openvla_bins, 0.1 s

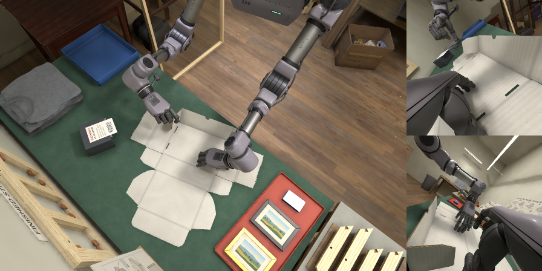R -135 -58 1052, 27 69 67, 63 40 -67, 33, tips 16 14 111, 24 79 112, 5 44 74, -11 40 66, -27 37 60. L 49 112 1092, -6 44 90, 89 43 -15, 96, tips 15 11 123, 26 -106 124, 5 -106 125, -16 -106 122, -40 -102 103. Base. Camera 1047, 3 -43 -90

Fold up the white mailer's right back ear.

115 140 128 132 127 135 87 128 128 128 128 128 128 128 128 128 128 128 128 128 128 128 128 128 128 128 128 128 232 128 128 128 128 128 128 128 128 128 128 128 128 128 128 128 128 128 128
